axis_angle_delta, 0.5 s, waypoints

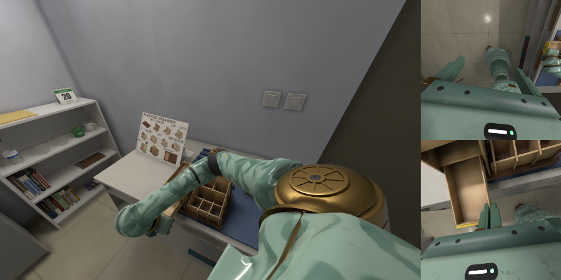R 406 -195 96, 13 -46 -88, -97 -26 -1, 2. L 402 220 461, 0 0 -100, 0 -100 0, 110. Base. Head -51 33. Camera 95 -69 662, 52 -66 -54, -78 -62 0

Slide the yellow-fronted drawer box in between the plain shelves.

right position: 1.7 -6.8 -0.4; rotation: -0.75 -0.65 -0.10 0.9; gripper: 1.6
left position: 0.0 -0.1 0.0
